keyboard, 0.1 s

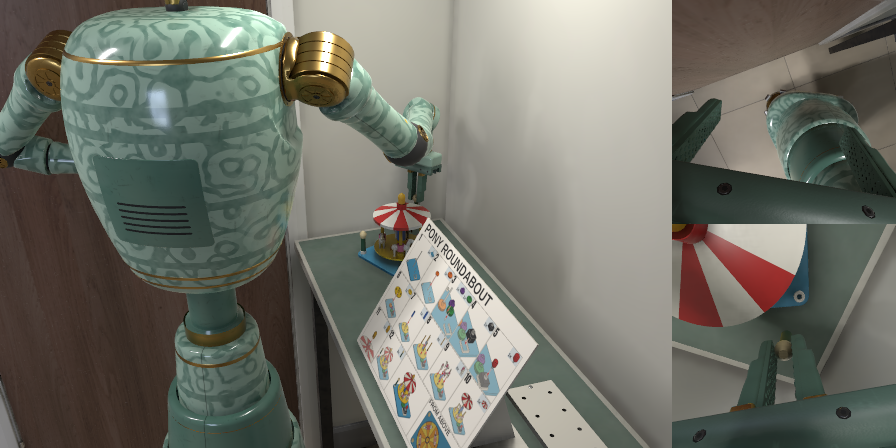R 178 743 1589, -5 100 -6, -73 1 68, 15. L -427 755 1432, 7 98 20, 95 0 -31, 110. Base. Camera 866, -2 46 89, 100 4 0

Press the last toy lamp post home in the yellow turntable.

R> a9 f10 s1 k1 e1 j1 x7
